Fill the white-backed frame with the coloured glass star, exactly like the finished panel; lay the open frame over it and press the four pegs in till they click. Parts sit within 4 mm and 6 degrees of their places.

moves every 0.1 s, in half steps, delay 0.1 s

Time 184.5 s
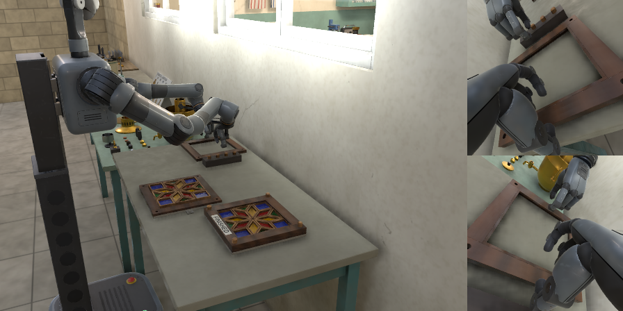C522 R484670712499600502475498597028t517516607i527577609m506544575r487540566e449614612 L462673762502600498443503582028t517484608i527423609m506456575r487460567e375607742

R501530501
R500510500
R499502499
hold
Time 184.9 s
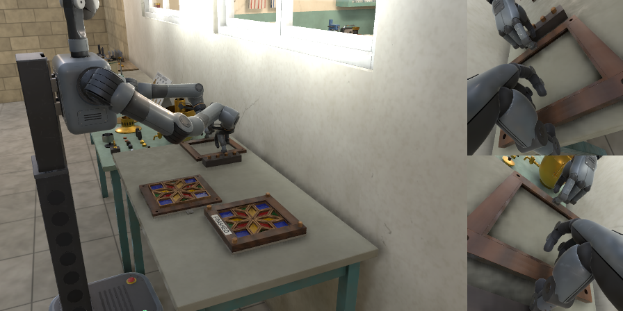C522 R484674712499600503476497597028t517516607i527577609m506544575r487540566e448615613 L462673762502600498443503582028t517484608i527423609m506456575r487460567e375607742

R500502500 L500502500
R500512500 L500510500
R500524500 L499520499499500499500
R500530500 L499528499
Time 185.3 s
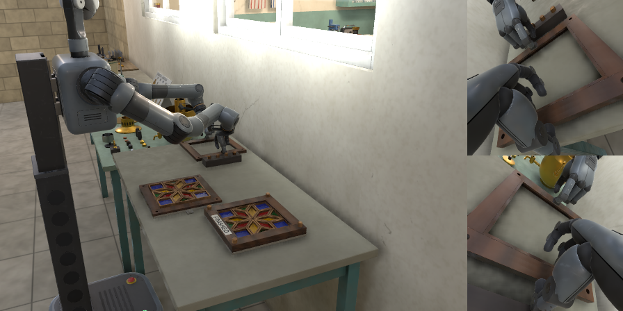C522 R484676713500600503475497597028t517516607i527577609m506544575r487540566e448615614 L462675761502600498443503582028t517484608i527423609m506456575r487460567e376607741

R502538496t501503500i500497500 L500528500t501497500i500503500
R501526499t500505500i499495500 L504518499t500495500i499505500
L501508499
Rt500503500i500495500 Lt500496499i500505500
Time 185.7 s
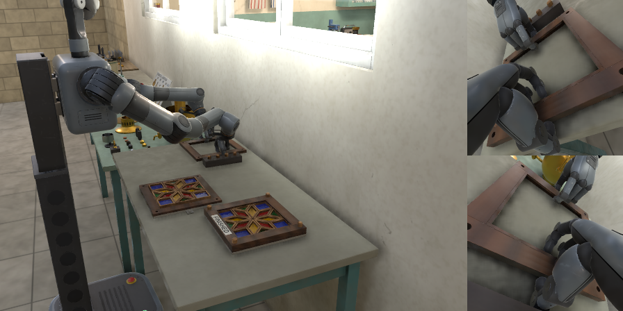C522 R485681712499600502476498597023t517519607i526573609m506544575r487540566e447615615 L462679762502600497443504582023t517481608i526427609m506456575r487460567e378608740

Rt500502500i499495500 Li499505500
R500500500t500502500i499495500 Lt500503500i499505500
Rt500499500i500495500 Li500502500
Rt500501499i500498499 Lt501496499i500504498m500500499r500500499
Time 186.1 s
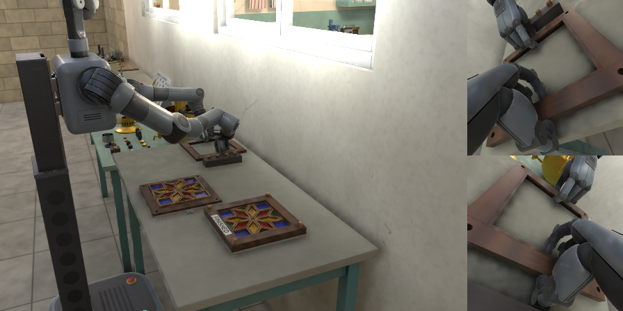C522 R484681712499600503476497597018t517522608i526569609m506544575r487540566e446615615 L462679761503600497443504582020t517480608i526432609m506456575r487460567e378608740

Rt501507498i500493497m500500497r500500498 Lt501488497i499509495m500500497r500500497
Rt501514496i499488494r500500497 Lt501484496i499513494
R500496500t501514496i499487494m500500497r500500497 L500496503m500500497r500500497
R500480500t502515496i499485494m500500497r500500497 L500480500t502486496i499515494m500500497r500500497
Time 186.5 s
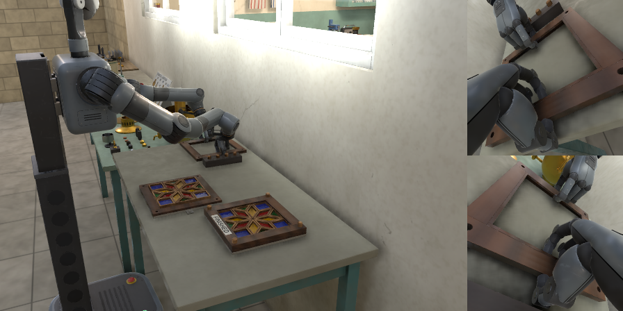C522 R484681712499600503476497597016t517523607i526567608m506544572r487540564e446615615 L462679761502600497443504582016t517477607i526433608m506456572r487460564e378608740

R500462500m500500497r500500497 L500462500m500500497r500500497
R499452499m500500497r500500497 L497452497m500500497r500500497
R498452494i499485493m500500497r500500497 L498450494t502486495m500500497r500500497
R497454487 L497454487
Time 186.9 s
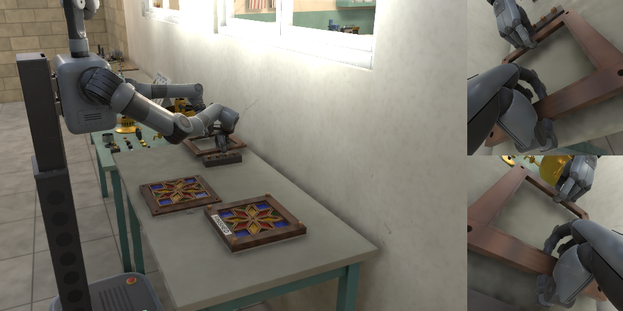C522 R484674712500600503476497597016t517524608i526567609m506544568r487540560e448615613 L462672761502600498443503582016t517477608i526433609m506456568r487460560e375607742

R494458478m500500497r500501498 L496458480m500500497r500499498
R492466461 L492466461e464498516
R489476446m500500497r500501499 L489474446
R485486435 L485486435m500499498r500499499
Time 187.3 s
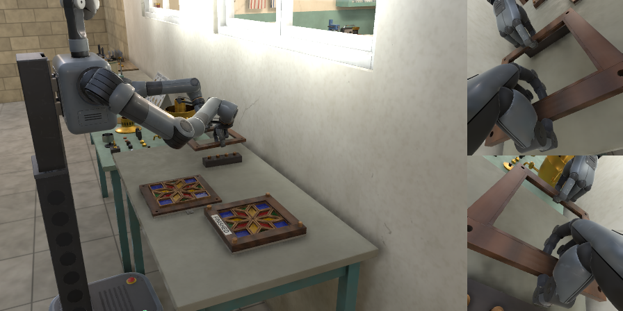C522 R483666706500600503476498597015t517524608i526567609m506544565r487541558e450617606 L460664755502600498443503582015t517476608i526433609m506456565r487459558e368607745

R484494431m500501499r500501499 L485494433
R484500431 L485498433
R485500433 L485500433500502500500
R485500433 L485500433
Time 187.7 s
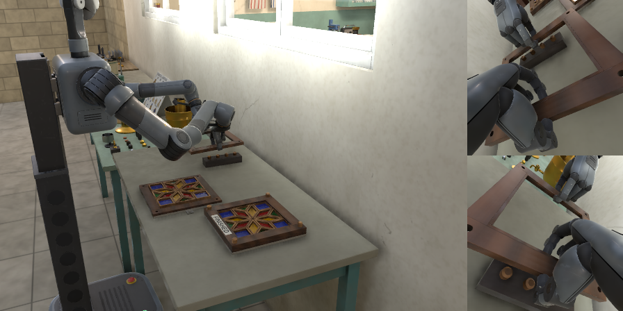C522 R480665690500600503476497597016t517524608i526567609m506545564r487542557e448623587 L457663739502600498443503582016t517476608i526433609m506455563r487458557e358610746

R484500431 L487498431
R484500431 L485498433
R485498433499500501500 L485500433
R485500433 L485500433499502501500
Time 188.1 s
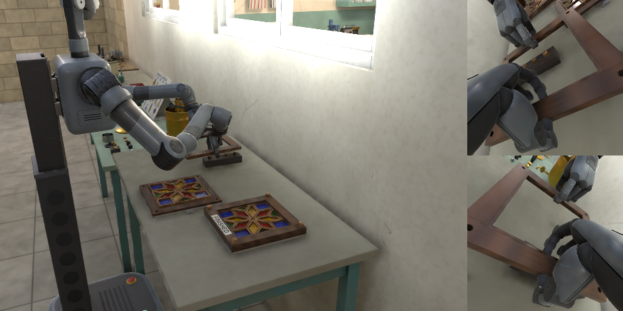C522 R477665677500600503476497597016t517524608i526567609m506545564r487542557e445624576 L455663726502600498444503582016t517476608i526433609m506455563r487458557e355612745

R484500431 L485498433
R484500431501500501500 L485498433
R486498430 L486500430499502499500
R485498433 L485498433
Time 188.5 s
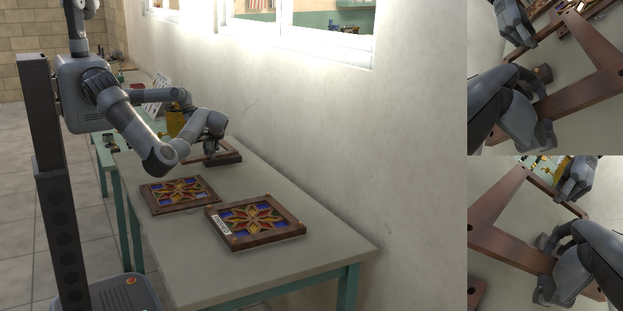C522 R473664660499600503476497597016t517524608i526567609m506545564r487542557e439624559 L451663710502600498444503583016t516476608i526433609m506455563r487458557e351615743

R485500433 L484500431
R485500433 L485498433
R484500431499500501500 L487500431
R484500431 L487498431
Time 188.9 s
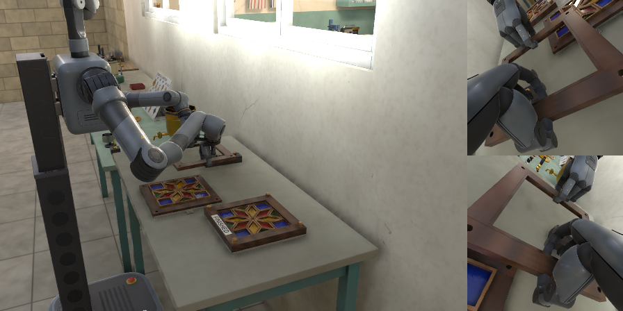C522 R470664646499600503477497597016t517524608i526567609m506545564r487542557e433621546 L448663695502600498444503583016t516476608i526433609m506455563r487458557e350618741

R485500433500500500500 L485498433
R485500433 L485498433
R484500431 L485500433500502500500
R484498431 L484500431
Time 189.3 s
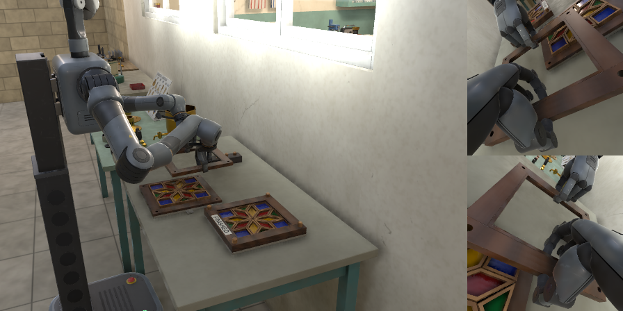C522 R467664631500600503477497597016t517524608i526567609m506545564r487542557e425616535 L445663681502600498445503583016t516476608i526433609m506455563r487458557e351622737

R485498433 L485498433499502499500
R485500433499500501500 L485498433
R485500433 L485500433
R485500433 L485500433
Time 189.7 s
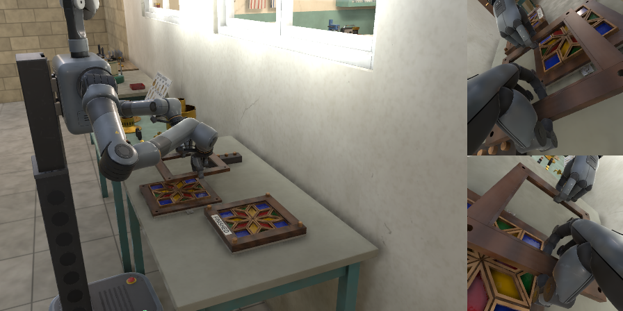C522 R464664616500600502477498597016t517524608i526567609m506545564r487542557e416609525 L443663666502600498445503584016t516476608i526433609m506455563r487458557e353626733

R484500431500500500500 L487498431499502501500
R485500433 L485498433
R485500433 L485498433
R485500433 L485500433
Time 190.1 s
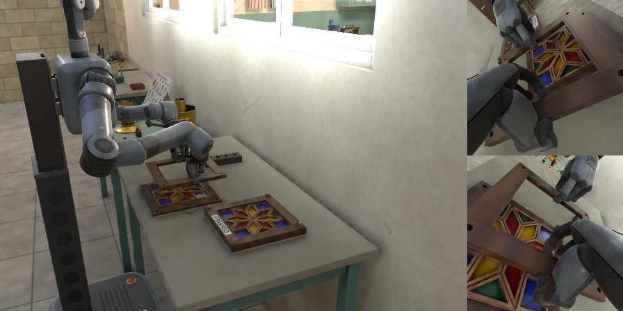C522 R462664603500600503478497597016t517524608i526567609m506545564r487542557e408604520 L440663653501600497446503584016t516476608i526433609m506455563r487458557e356630728

R484500434 L487500434
R485506435 L487506437499502499500
R486514443 L486514443
R491526460 L490524458
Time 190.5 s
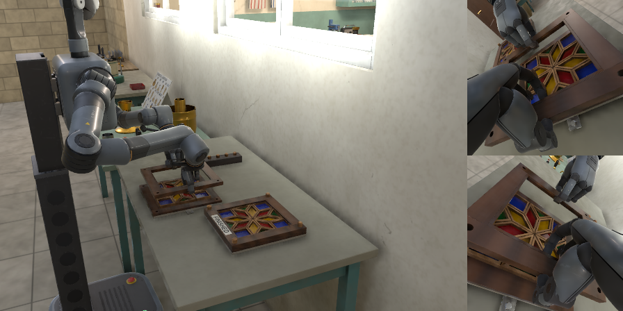C522 R458666588500600502478498597016t517524608i526567609m506545564r487542557e396599516 L437665638502600497446503584016t516476608i526433609m506455563r487458557e360635719

R496530477 L496530477t504486495r500499499
R498520491 L499520490
hold
R499500501
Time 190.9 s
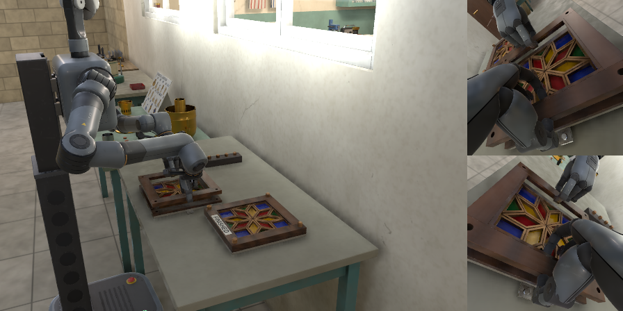C522 R458670585500600502477498597016t517524608i526567609m506545564r487542557e394600516 L437669635502600497446503584016t517476608i526433609m506455563r486457556e360636717

R499500501500500500500
L500500500
R499508501 L500508500
R499516501499500501500 L497518500
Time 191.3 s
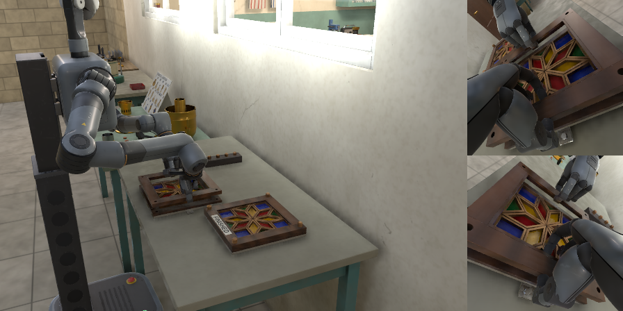C522 R458670585500600502478498597016t517524608i526567609m506545564r487542557e394600516 L437669635502600497446504584016t517476608i526433609m506455563r486457556e359636717

R499516501 L497518500
R499512501 L499514501
R497510500 L500510500
R500508500 L500510500
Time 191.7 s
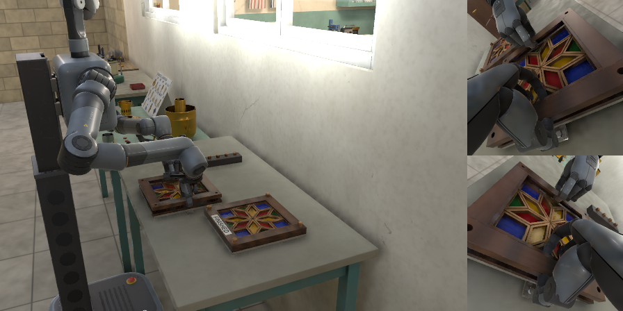C522 R457674585499600501478498598016t517524608i526567609m506545564r487542557e395601517 L436673635502600497446504584016t518476608i526433609m506455563r486457556e358636717

R500508500 L500508500
R500506500 L500506500
hold
hold
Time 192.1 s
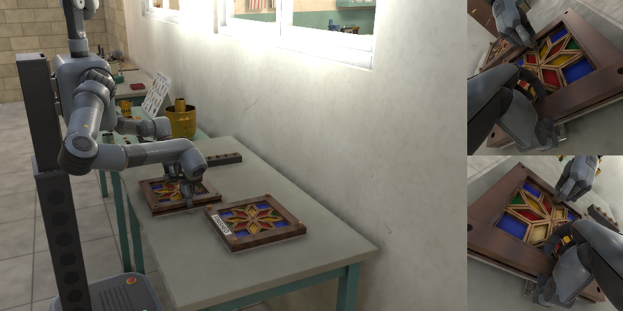C522 R457675585499600501478498598016t517524608i526567609m506545564r487542557e395601517 L436674635502600497446504584016t518476608i526433609m506455563r486457556e358636716

Rt501508497i499492497 L500502500501500501500t501493497i499508497
Rt501500500i500499500 Lt500499500i500501500
Rt500499500i500501500 Lt500501500i500499500
Rt500498500i500501500 Lt500502500i500499500
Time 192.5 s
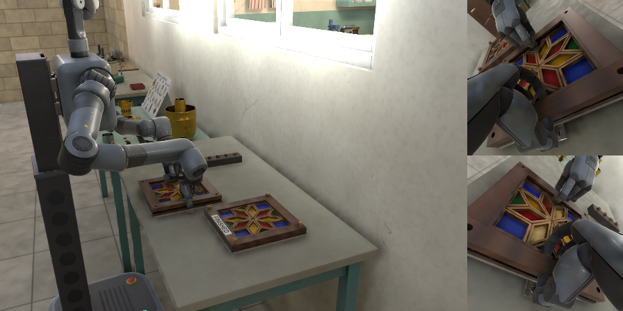C522 R457675585499600501478498597017t517523608i526568608m506545564r487542557e395601517 L436674635501600497446503584017t517477608i526432609m506455563r486457556e358636716

Rt500498499i500502500 Lt500503499i500498500
Rt500497500i500503501 Lt500503500i500498500
R500500500t500492501i501510501m500499504r500499504 L500498500t500507500i501492500m500501504r500501504
R500498500t500494500i501511501m500500506r500498506 L500496500t500505500m500500506r500503506
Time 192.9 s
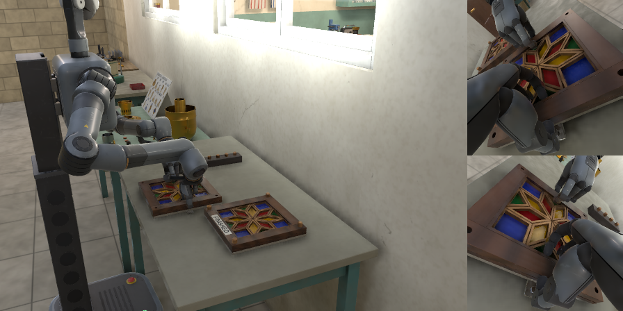C522 R457675585499600502478498597024t517518608i526572609m506545565r487542558e395601517 L436675635501600497446503584024t517482608i526427609m506456564r486457557e358636716

R500492500t501497499i501506500m500500506r500498506 L501490501i500496500m500499507r500502507
R500484500t501505499i500496500m500499508r500499506 L501484501t500496500i500504500m500500508r500501507
R504468499500504500500t500511499i499489500 L504468504t500490500i499510500m500501506
R514450495500508500500t500512500i499488500 L509454513500504500500t500493500i500502500
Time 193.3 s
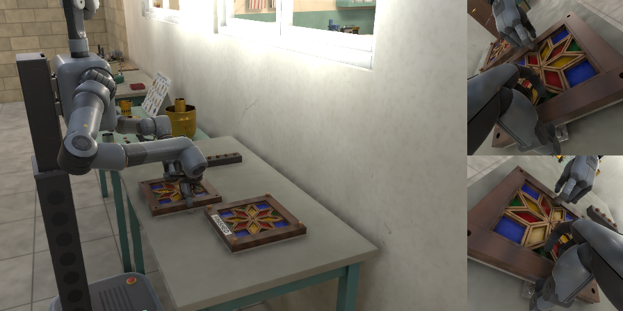C522 R458671585499600502479498598022t517520608i526573609m506543574r487540566e394600516 L437671635501600497446503584022t517480608i526428609m506456574r487460566e359636717

R539438487500520500500t500501500i500499500m500501500 L529450539500512500500t501495498i500505498m500500499r500500499
R568436480500532500500t501504499i500497498m500500498r500501498 L549458567500518500500t500501500i500504500m500500501r500500501
R592448474499542501500t500497500i500497500m500501500r500500501 L563474586497524500500t499500500m500500501r500500501e540458545
R605462471499548501500t500501500m500500501r500500501 L568490592497526500500t500499501i500503501m500500501r500500501e540458539
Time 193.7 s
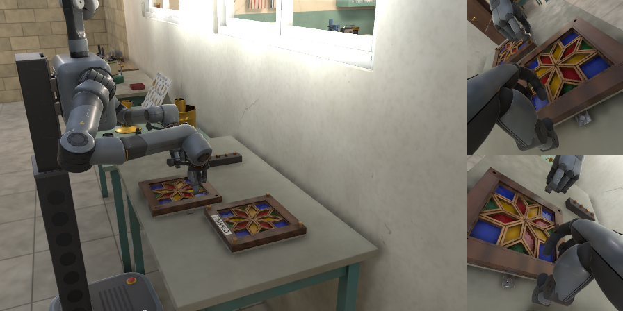C522 R468660582500600502496498600014t518525607i526568608m506544574r487540565e395599516 L443663645502600497455503589016t518477607i526432609m506456575r487460566e365631723

R608470468500552500500i500501501e540496502 L570498593497526500500t500496500e542458532
R605472468500552500500t501507498i500495498m500500499r500500499 L570500593500526500500t500499499i500502499e547460523
R605472468499552499500t500501500i500499500m500499500r500501500 L568500592500526500500t501493498i500507497m500500498r500500498
R605474471499552499500t500502500i500498500r500501500 L567500590497526500500t500499500i500501500m500500499r500501500
